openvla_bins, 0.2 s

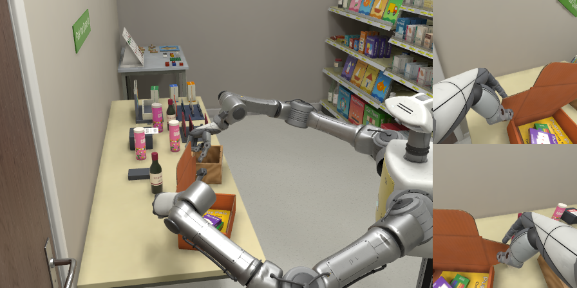R -78 50 1636, -20 97 -12, -92 -15 36, 12, tips 15 31 134, 17 71 135, 7 47 80, -11 44 72. L -129 194 1345, 11 36 92, 99 5 -14, 14, tips 15 -29 135, 17 -71 136, 7 -47 81, -11 -44 71. Base. Camera 907, -1 -91 -41

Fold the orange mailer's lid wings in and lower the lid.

128 132 126 128 128 128 22 128 127 129 128 129 129 128 128 129 128 128 127 129 126 131 128 128 128 7 128 125 127 128 131 127 128 128 126 128 128 127 128 128 128
